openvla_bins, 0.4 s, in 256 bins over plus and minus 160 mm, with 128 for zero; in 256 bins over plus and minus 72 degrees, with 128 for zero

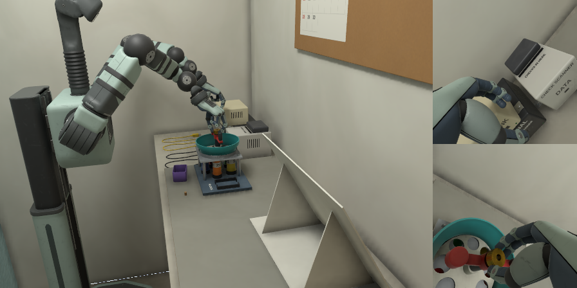R 1 -50 1366, 6 94 35, 93 8 -37, 18, tips 11 24 104, 20 55 105, 5 54 104, -8 36 47. L -9 -155 1637, 5 93 35, -98 11 -14, 45, tips 12 -10 105, 20 -68 105, 6 -68 105, -9 -34 55. Base. Camera 620, -5 -94 -35

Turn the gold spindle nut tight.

129 126 127 124 55 101 66 124 116 131 129 134 130 128 132 130 128 128 128 128 128 128 128 128 128 143 128 128 128 128 128 128 128 128 128 128 128 128 128 128 128
